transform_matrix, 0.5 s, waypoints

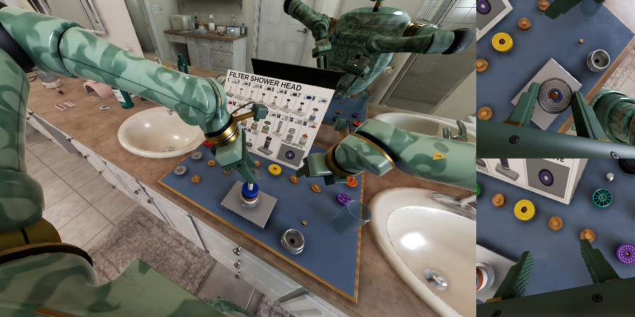R 513 -36 138, 41 23 -88, 48 -88 0, 64. L 413 114 181, 18 -44 -88, -92 -40 2, 44. Base. Camera 157 34 493, 64 29 -71, 42 -91 0
right matrix: 0.772 0.481 0.415 0.513 0.424 -0.877 0.228 -0.036 0.473 -0.001 -0.881 0.138; gripper: 0.064
left matrix: 0.359 -0.917 0.175 0.413 -0.802 -0.399 -0.444 0.114 0.477 0.018 -0.879 0.181; gripper: 0.044
base: 0.000 0.000 0.000

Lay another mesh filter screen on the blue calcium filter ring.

right matrix: 0.772 0.481 0.414 0.513 0.424 -0.876 0.228 -0.036 0.473 -0.001 -0.881 0.138
left matrix: 0.358 -0.917 0.176 0.414 -0.802 -0.399 -0.444 0.116 0.478 0.018 -0.878 0.167; gripper: 0.041
